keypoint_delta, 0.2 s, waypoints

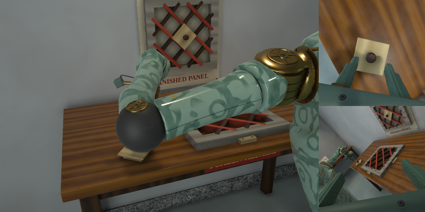R 810 155 880, -95 15 27, 31 39 87, 110. L -87 386 760, -29 95 11, 37 0 93, 50. Base. Camera 484, -2 38 92, 100 5 0

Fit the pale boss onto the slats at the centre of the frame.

R500500501 L490555503500501500500501500 B499499500
